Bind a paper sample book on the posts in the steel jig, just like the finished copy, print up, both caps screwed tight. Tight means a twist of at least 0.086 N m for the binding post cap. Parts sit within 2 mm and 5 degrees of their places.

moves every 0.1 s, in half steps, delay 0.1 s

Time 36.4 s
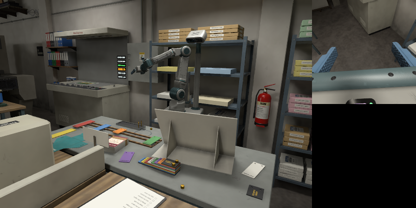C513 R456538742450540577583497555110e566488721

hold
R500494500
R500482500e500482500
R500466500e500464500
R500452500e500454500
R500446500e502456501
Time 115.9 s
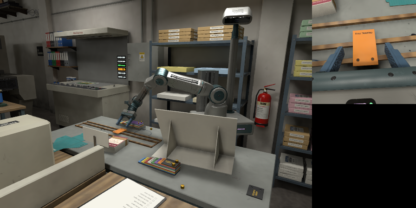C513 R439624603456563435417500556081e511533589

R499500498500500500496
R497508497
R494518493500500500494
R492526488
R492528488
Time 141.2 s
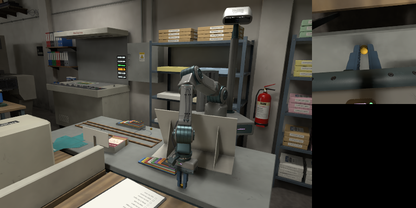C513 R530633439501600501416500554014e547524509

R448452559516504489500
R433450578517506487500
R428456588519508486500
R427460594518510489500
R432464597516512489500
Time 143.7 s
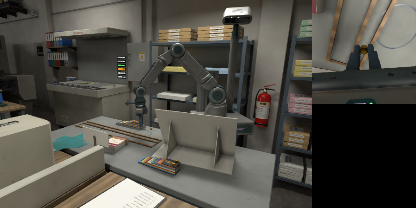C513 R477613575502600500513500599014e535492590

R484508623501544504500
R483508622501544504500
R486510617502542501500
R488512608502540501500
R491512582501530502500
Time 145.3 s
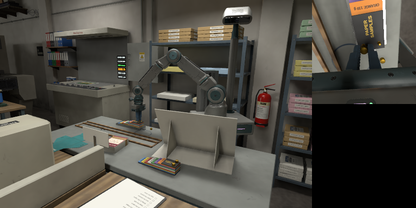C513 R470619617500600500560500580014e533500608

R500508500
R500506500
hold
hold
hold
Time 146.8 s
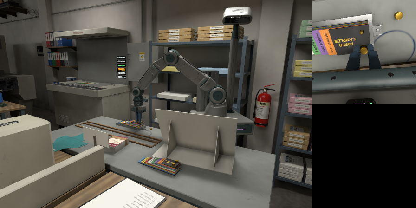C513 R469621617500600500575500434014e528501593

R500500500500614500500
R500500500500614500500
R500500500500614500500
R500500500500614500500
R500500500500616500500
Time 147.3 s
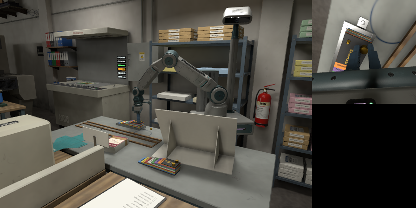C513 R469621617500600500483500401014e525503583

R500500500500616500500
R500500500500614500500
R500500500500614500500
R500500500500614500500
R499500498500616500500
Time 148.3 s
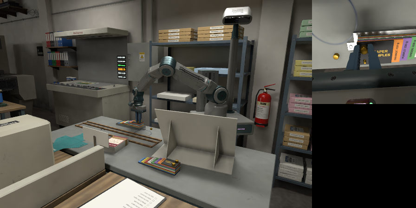C513 R469621617500600500420500561014e520514562

R500500500500616500500
R500500500500616500500
R500500500500614500500
R500502500500614500500
R499502498500612500500
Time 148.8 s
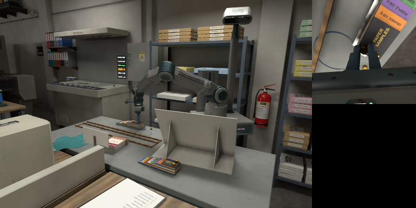C513 R469621617500600500510500599014e518521556

R499500498500600500500e494528479
R499500498500580500500
R499500498500546500500
R499500498500518500500
hold
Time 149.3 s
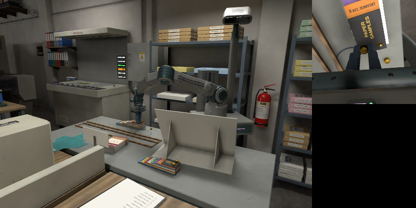C513 R469621617500600501571499571014e517526551

hold
R500500500498500501510
R500500500498500501506
hold
hold
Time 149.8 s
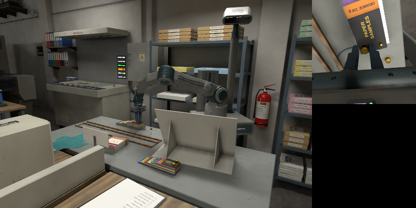C513 R469621617500600500571500570020e517526552

R502500499500492500500
R502500499500454500500
R500500500500414500500
R501500502500392500500
R500500500500386500500e506476519
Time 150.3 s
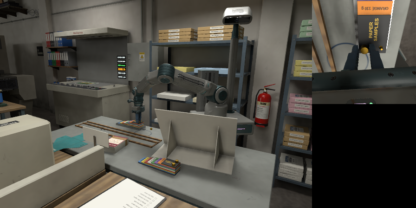C513 R469621617500600500538500592020e517524553

R500500500500386500500
R500500500500386500500
R500498500500386500500
R502498499500386500500
R500498500498388501500e507476525
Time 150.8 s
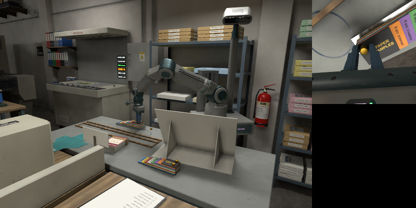C513 R469621617500600501441500581020e519517559

R500500500498388501500
R500500500500386500500
R500500500500386500500
R502498499500386500500
R500498500500388500500
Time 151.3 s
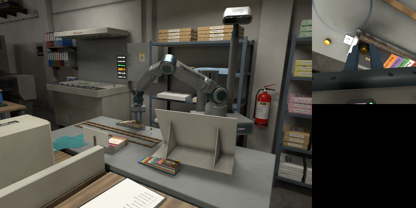C513 R469621617500600500400500494020e520511567

R501500502500388500500
R500500500500386500500
R500500500500386500500
R500498500500388500500
R502500499500388500500
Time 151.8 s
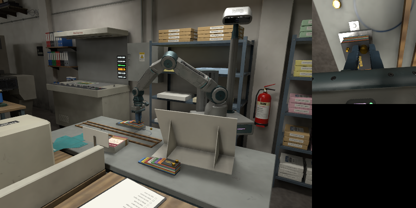C513 R469621617500600500452500412020e523505576

R500498500500388500500
R500500500500386500500
R501500502500386500500
R501500502500388500500
R500498500500388500500
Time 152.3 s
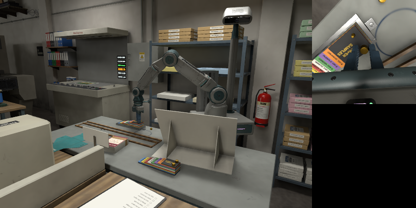C513 R469621617500600500549500413020e526502587

R500498500500386500500
R500500500500386500500
R500500500500388500500
R500500500500388500500
R500498500500388500500
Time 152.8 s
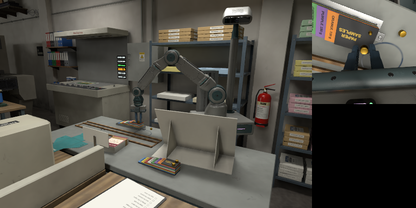C513 R469621617500600500600500495020e529500597

R502500499500388500500
R502500499500388500500
R500500500499390498500
R501500502500402500500
R501500502500422500500e511506536
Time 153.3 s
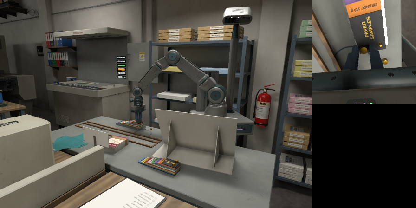C513 R469621617500600500559500581020e532501607

R502500499500454500500
hold
hold
R500500500500500500479
hold
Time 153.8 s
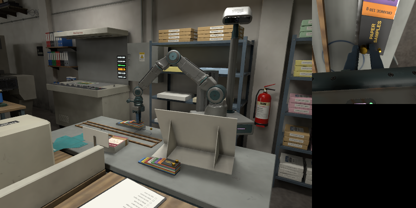C513 R469621617500600500534500594018e534502612

hold
R500500500
R500500500500508500500
R500500500500546500500
R500500500500586500500
R500500500500608500500
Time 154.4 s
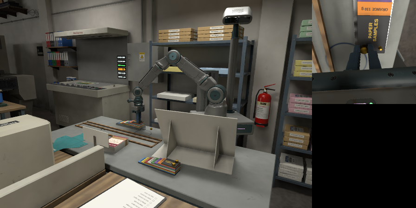C513 R469621617500600500552500585014e533501611

R500500500500614500500
R500500500500614500500
R500500500501612502500
R499500498501612502500
R499500498500614500500
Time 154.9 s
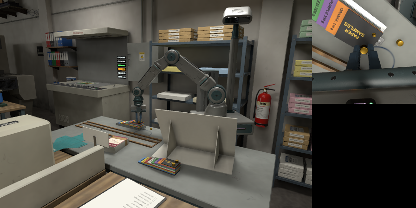C513 R469621617500600500600500502014e530500601

R499500498500614500500
R500500500500612500500
R500500500500612500500
R500500500500612500500
R500500500500614500500
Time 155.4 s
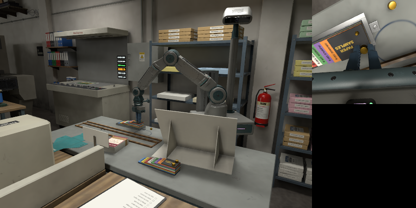C513 R469621617500600500554500416014e527501591

R500500500500614500500
R500500500500612500500
R500500500499612498500
R500500500499612498500
R500500500500614500500
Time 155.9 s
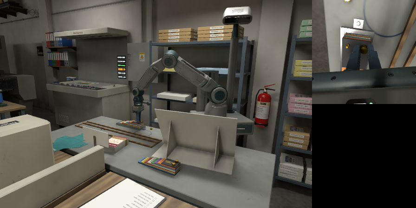C513 R469621617500600500458500409014e524503581

R500500500500614500500
R502500499500612500500
R499500498500612500500
R499500498500614500500
R500500500500614500500
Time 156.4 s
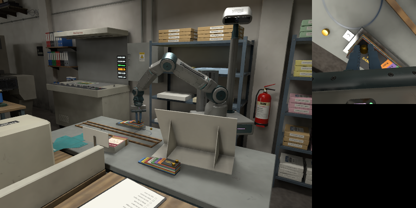C513 R469621617500600500401500487014e522508571

R500500500500612500500
R500502500500612500500
R500502500499614498500
R500502500499614498500
R500502500499612498500
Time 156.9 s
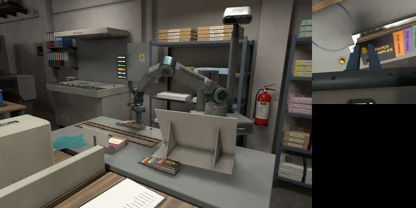C513 R469621617500600500437500577014e519514563

R499502498502612499500
R501502498502614499500
R502502499500614500500
R502502499500610500500e493530477
R502502499499596498500
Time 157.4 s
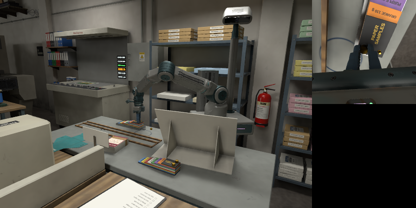C513 R469621617499600500532500595014e518521556

R499502498499578498500
R499502498499546498500
R499502498500518500500
hold
hold
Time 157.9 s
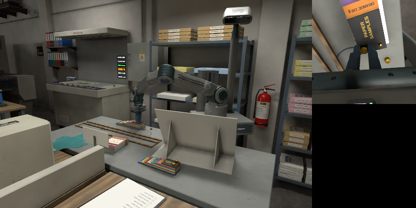C513 R469621617500600500571500570014e517525553

R500502500500498500510
R500502500500498500506
hold
R500498500500500500500
R502498499500494500500
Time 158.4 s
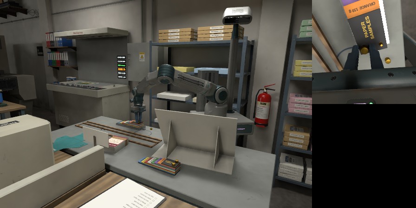C513 R469622617500600500571500571020e517525553

R500498500500456500500
R500500500500414500500e504482513
R501500502500390500500
R502500499500386500500
R500500500500386500500
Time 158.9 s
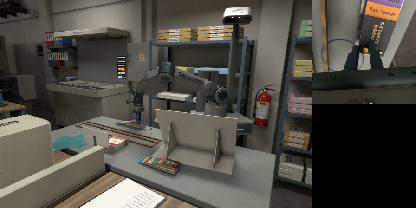C513 R469621617500600500518500598020e517522555

R500500500500386500500e507476523
R500500500498388501500
R500498500498388501500
R501498502500386500500
R500498500501386502500
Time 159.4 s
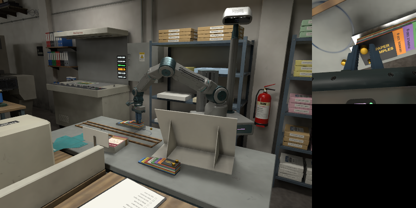C513 R469621617500600500427500568020e519515562

R500500500500388500500
R502500499500388500500
R500500500500386500500
R500500500500386500500
R500498500500386500500
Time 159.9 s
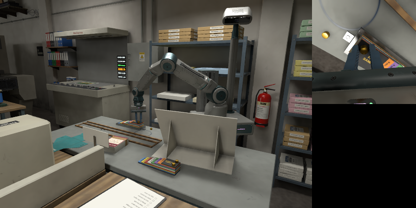C513 R469621617500600500404500474020e522508571

R500500500500388500500
R500500500500388500500
R500500500500388500500
R500498500500386500500
R502498501500386500500
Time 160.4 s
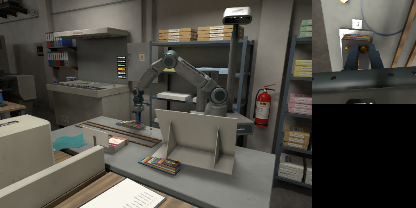C513 R469621617500600500471500404020e524504581

R501500502500388500500
R500500500500388500500e508492533
R499500498500388500500
R500500500500386500500
R501500502500386500500
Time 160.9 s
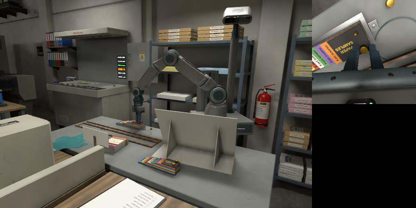C513 R469621617500600500565500424020e527501590

R501498502500388500500
R502498499500388500500
R502500499500388500500
R500500500500386500500
R500500500500386500500
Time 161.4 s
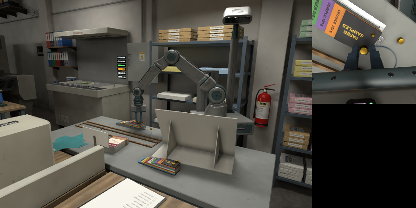C513 R470621617500600500599500515020e530500601

R500500500500388500500
R500500500500390500500
R500500500500404500500
R500500500500422500500
R500500500500454500500
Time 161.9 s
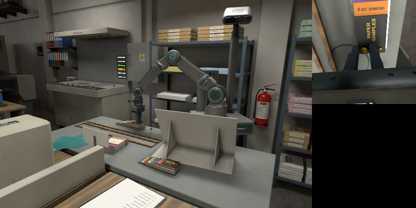C513 R469621617500600500546500589020e533501611

R500500500e504504513
hold
R502500499500500500479
R502500499500500500500
hold
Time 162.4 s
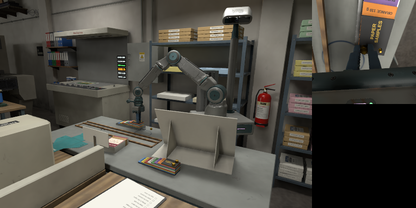C513 R469621617500600500533500594014e534502613

hold
R500500500500508500500
R500500500500546500500
R500500500500586500500
R500500500500608500500
R500500500500612500500
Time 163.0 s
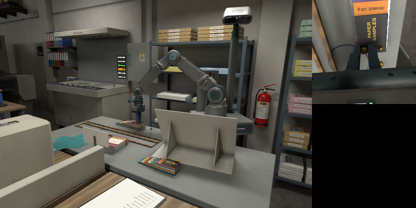C513 R469621617500600500560500580014e533501611

R500500500500614500500
R499500498500614500500
R499500498500612500500
R499500498500612500500
R500500500500612500500
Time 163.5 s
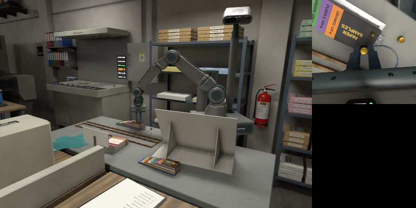C513 R469621617500600500600500491014e530500600

R500500500500614500500
R500500500500614500500
R500500500500612500500
R500500500500612500500
R500500500500612500500
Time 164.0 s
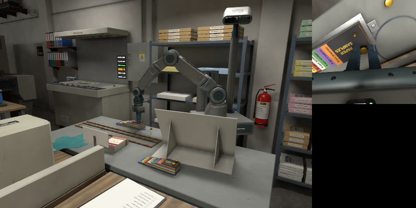C513 R470621617500600500546500411014e527501590

R500500500500614500500
R500500500499614498500
R500500500499612498500
R500500500500612500500
R500500500500614500500
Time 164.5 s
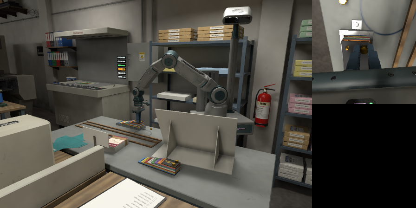C513 R469621617500600500449500414014e524504580

R500500500500614500500
R500500500500612500500
R500500500500612500500
R500500500500612500500
R500500500500614500500
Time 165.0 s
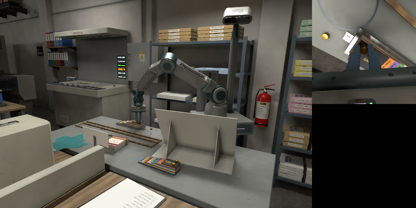C513 R469621617500600500400500497014e521509570

R502500499500614500500
R502500499499614498500
R500500500499612498500
R499500498500612500500
R500500500500614500500
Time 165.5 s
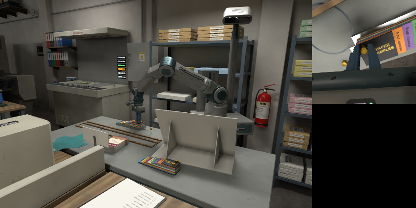C513 R469621617500600500445500583014e519515562

R502502499500614500500
R502502499499612498500e492534471
R502500499499610498500
R501500498499598498500
R501500498500580500500
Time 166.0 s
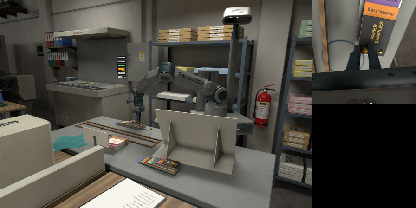C513 R469621617500600500540500592014e517522555

R501500498500546500500
hold
hold
hold
R501500498499500498510
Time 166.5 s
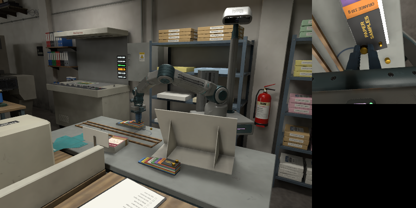C513 R469621617500600500571500570014e517525553

R501500498499500498507
R500500500
hold
R501500502500474500500
R500500500501432502500
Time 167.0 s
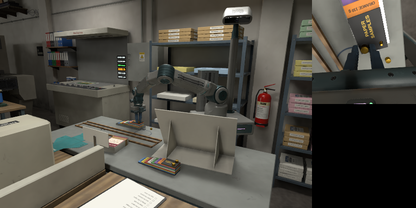C513 R469622617500600500571500570021e517525553

R500500500501400502500
R502500499500388500500e506476519
R500500500500386500500
R500500500500386500500
R501498502500388500500
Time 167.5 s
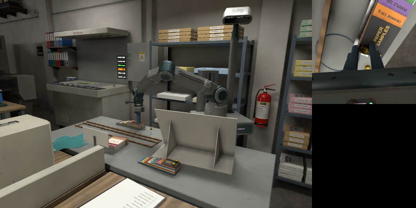C513 R469622616500600500498500600021e518519557

R501498502500388500500
R500500500500386500500
R499500498500386500500
R500500500500388500500
R500498500498388501500
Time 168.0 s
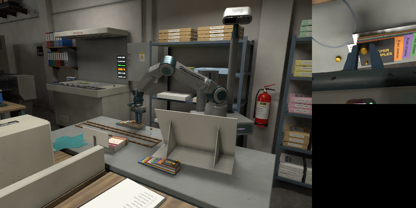C513 R469622617500600500414500552021e520512565

R501498502498386501500
R501498502500386500500e509482531
R500500500500386500500
R501500498500388500500
R500500500500388500500
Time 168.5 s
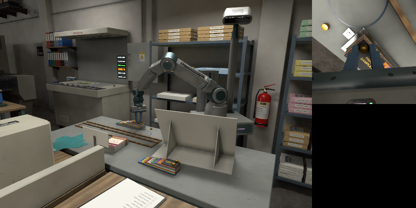C513 R469622617500600500411500455021e522507574

R501500502500388500500
R500500500500386500500
R500498500500386500500
R502500499500386500500
R500500500500388500500
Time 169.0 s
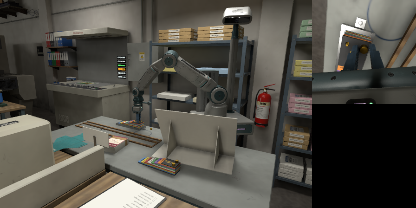C513 R469622617500600500491500400021e525503584

R500500500500388500500
R501498502500388500500
R502500501500388500500
R501500502500388500500
R500500500500386500500
